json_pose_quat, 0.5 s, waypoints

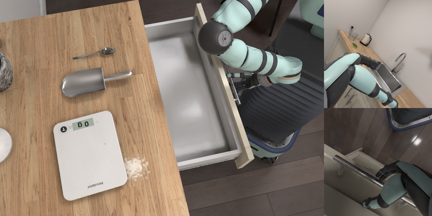R 306 -223 798, 44 -88 -17, -8 15 -98, 57, tips 13 4 104, 18 74 105, 3 74 105. L 620 149 1201, 43 -89 -15, -90 -44 2, 81, tips 13 10 103, 18 -89 104, 3 -89 105. Camera 837 -162 1694, -33 -21 -92, -54 84 0
{"right": {"position": [0.306, -0.223, 0.798], "rotation": [0.148, -0.177, 0.745, -0.626], "gripper": 0.057, "thumb": [0.013, 0.004, 0.104], "index": [0.018, 0.074, 0.105], "middle": [0.003, 0.074, 0.105]}, "left": {"position": [0.620, 0.149, 1.201], "rotation": [0.351, 0.646, -0.398, 0.549], "gripper": 0.081, "thumb": [0.013, 0.010, 0.103], "index": [0.018, -0.089, 0.104], "middle": [0.003, -0.089, 0.105]}}

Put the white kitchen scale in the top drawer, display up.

{"right": {"position": [0.299, -0.204, 0.798], "rotation": [0.148, -0.177, 0.745, -0.625], "gripper": 0.060, "thumb": [0.013, 0.003, 0.105], "index": [0.018, 0.075, 0.105], "middle": [0.004, 0.076, 0.105]}, "left": {"position": [0.620, 0.148, 1.201], "rotation": [0.350, 0.646, -0.399, 0.549]}}
